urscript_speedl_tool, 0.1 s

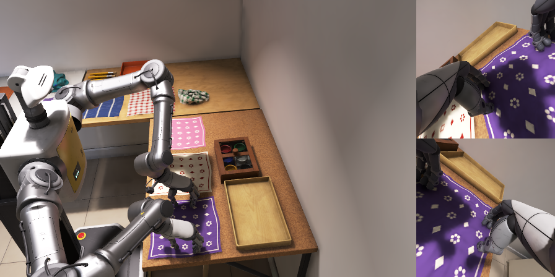R -115 1000 669, 0 100 0, 100 0 9, 44, tips 14 21 134, 25 81 136, 6 81 136, -11 81 131. L -131 1001 853, 0 100 0, -100 0 -9, 43, tips 14 -21 134, 25 -80 136, 7 -81 135, -11 -81 132. Base. Camera 1805, -2 63 78, 100 4 0

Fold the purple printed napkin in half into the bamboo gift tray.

speedl(in_tool([0.000, 0.000, 0.013, 0.00, 0.00, 0.00]), a=5) # right
rq_move(148) # right
set_thumb([0.000, 0.000, 0.000]) # right
set_index([0.000, 0.000, 0.000]) # right
set_middle([0.000, 0.000, 0.000]) # right
set_ring([0.000, 0.000, 0.000]) # right
speedl(in_tool([0.000, 0.000, 0.012, 0.00, 0.00, 0.00]), a=5) # left
rq_move(148) # left
set_thumb([0.000, 0.000, 0.000]) # left
set_index([0.000, 0.000, 0.000]) # left
set_middle([0.000, 0.000, 0.000]) # left
set_ring([0.000, 0.000, 0.000]) # left
set_base([0.000, 0.000, 0.00])
